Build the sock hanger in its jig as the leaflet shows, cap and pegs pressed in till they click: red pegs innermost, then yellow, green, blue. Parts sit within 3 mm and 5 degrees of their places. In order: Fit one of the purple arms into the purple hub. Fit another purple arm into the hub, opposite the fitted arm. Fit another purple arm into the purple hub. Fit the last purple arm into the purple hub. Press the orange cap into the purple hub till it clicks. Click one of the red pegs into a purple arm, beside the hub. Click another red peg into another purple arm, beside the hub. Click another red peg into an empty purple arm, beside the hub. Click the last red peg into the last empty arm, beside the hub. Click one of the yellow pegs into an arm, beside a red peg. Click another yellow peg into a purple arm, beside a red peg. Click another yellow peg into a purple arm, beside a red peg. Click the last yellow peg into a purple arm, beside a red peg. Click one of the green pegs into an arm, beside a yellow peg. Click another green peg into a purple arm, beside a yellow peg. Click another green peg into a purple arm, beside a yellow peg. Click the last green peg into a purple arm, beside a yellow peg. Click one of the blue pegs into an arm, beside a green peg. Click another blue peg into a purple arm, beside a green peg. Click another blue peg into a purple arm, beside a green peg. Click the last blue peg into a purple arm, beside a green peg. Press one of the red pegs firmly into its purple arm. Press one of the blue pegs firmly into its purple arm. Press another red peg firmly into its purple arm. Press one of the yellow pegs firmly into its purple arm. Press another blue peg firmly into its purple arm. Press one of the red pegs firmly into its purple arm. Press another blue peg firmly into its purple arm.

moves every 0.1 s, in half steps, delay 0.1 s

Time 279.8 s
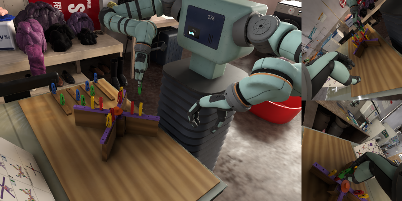C534 R504611447500600501481501402006t513526604i513551605m506537554e459572526 L545590364500600501585500447031t512482604i518439605m504438605e632548372

R536578486497492500500
R517562496497496500500
R504540501
R500522503
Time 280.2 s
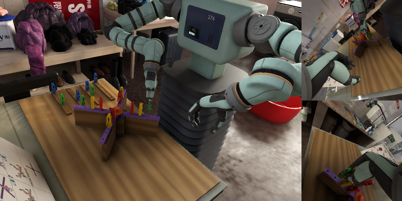C534 R513626442500600501489501401006t513526604i513551605m506537554e466584521 L545590364500600501585501447031t512482604i518439605m504438605e632548372

R499510504
R499504504
hold
R500498503
